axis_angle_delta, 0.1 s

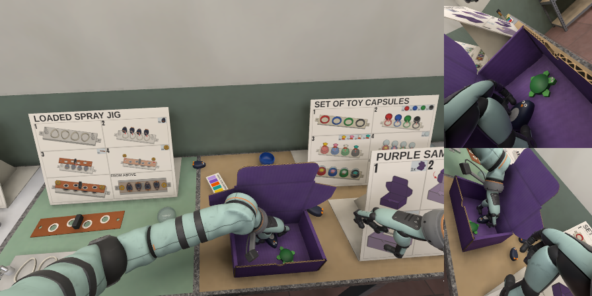R 379 -270 953, 2 2 -100, 74 67 3, 28, tips 13 11 91, 13 67 92, 5 37 62. L 415 -75 806, 1 -2 -100, -46 89 -2, 27, tips 13 -13 91, 13 -66 92, 5 -38 59. Base. Camera 127 12 1408, 73 12 -67, 15 -99 -2

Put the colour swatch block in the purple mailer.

right position: 0.0 0.0 0.0; gripper: 2.8; thumb: -0.1 0.0 0.0; index: 0.0 0.0 0.0; middle: 0.0 0.0 0.0
left position: 0.0 0.0 4.0; gripper: 2.7; thumb: -0.1 0.0 0.0; index: 0.0 0.0 0.0; middle: 0.0 0.1 0.3
base: 0.0 0.0 0.0
